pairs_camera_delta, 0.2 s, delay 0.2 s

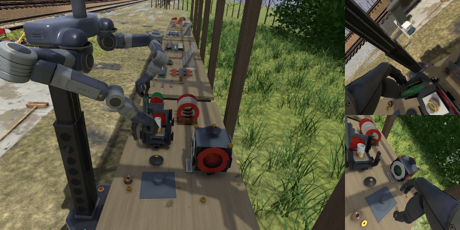R -122 88 945, -5 88 48, 88 -19 44, 58, tips 15 10 124, 24 83 125, 6 83 125, -10 40 66, -21 39 59. L -162 -115 1269, 7 89 46, 100 -5 -4, 0, tips 14 -40 124, 23 -51 124, 6 -51 125, -10 -43 56, -22 -41 51. Base. Camera 841, 5 -87 -48

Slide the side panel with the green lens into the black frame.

R: position x=+0 y=+0 z=+0 rotation rx=+0.0 ry=+0.0 rz=-0.1 grip=-1 thumb thumb_x=+0 thumb_y=+0 thumb_z=+0 index index_x=+0 index_y=+0 index_z=+0 middle middle_x=+0 middle_y=+0 middle_z=+0 ring ring_x=+0 ring_y=+0 ring_z=+0 little little_x=+0 little_y=+0 little_z=+0 | L: position x=-1 y=+12 z=+6 rotation rx=+0.0 ry=+0.0 rz=-0.1 thumb thumb_x=+12 thumb_y=-56 thumb_z=-48 index index_x=-5 index_y=+22 index_z=-14 middle middle_x=-3 middle_y=+25 middle_z=-17 ring ring_x=+0 ring_y=+1 ring_z=+0 little little_x=+0 little_y=+0 little_z=+0
